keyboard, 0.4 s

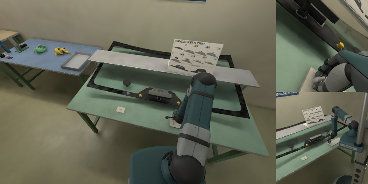R 324 922 467, 0 100 0, 39 0 92, 10, tips 16 33 124, 24 59 125, 7 59 125. Base. Camera 1749, 0 77 64, 100 0 0

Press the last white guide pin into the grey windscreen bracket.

> a6 r15 q1 x10 thumb -1 1 0
